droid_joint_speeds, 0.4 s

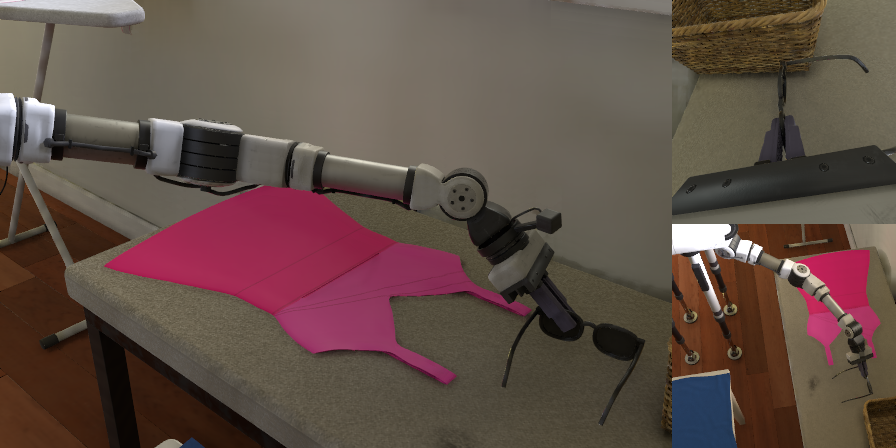R joints 22 74 78 42 96 41 20, 780 -625 582, 18 -70 -69, -97 -24 -1, 6. Torso joints 384. Camera -39 -932 1140, 66 60 -45, 67 -74 0

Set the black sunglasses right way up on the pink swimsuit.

[-0.18, -0.02, 0.06, 0.26, 0.07, 0.01, -0.13, 0.95, 0.000]
